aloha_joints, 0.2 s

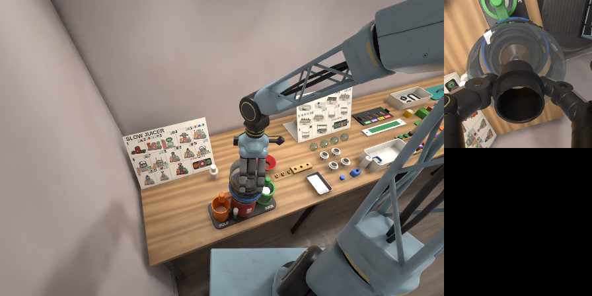R joints 49 19 70 134 -26 44 -138, 465 96 349, -4 0 -100, -100 4 4, 42, tips 0 -34 175, 30 95 176, 0 32 178, -30 105 172. Torso joints 597. Base. Camera 17 203 984, 65 -1 -76, -1 -100 0
[0.855, 0.340, 1.216, 2.345, -0.447, 0.768, -2.415, 0.28, 0.000, -0.034, 0.175, 0.030, 0.095, 0.176, 0.000, 0.032, 0.178, -0.030, 0.105, 0.172, 0.597, 0.000, 0.000, 0.000]

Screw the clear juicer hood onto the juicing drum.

[0.792, 0.379, 1.151, 2.362, -0.504, 0.724, -2.366, 0.18, 0.000, -0.002, 0.163, 0.030, 0.095, 0.176, 0.000, -0.017, 0.154, -0.030, 0.104, 0.172, 0.597, 0.000, 0.000, 0.000]
